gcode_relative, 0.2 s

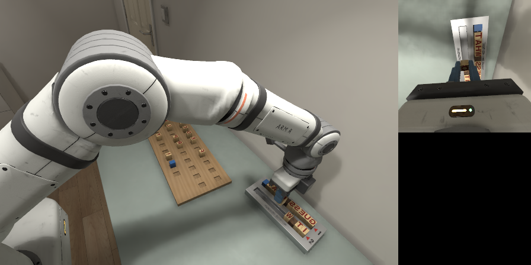R 713 -127 935, 1 0 -100, 100 8 1, 19. Base. Camera 360 -267 1417, 39 65 -65, 87 -50 1

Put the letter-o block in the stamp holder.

G91 G1 X2.2 Y-10.3 Z-9.1 A0.0 B0.0 C0.0 S9.0
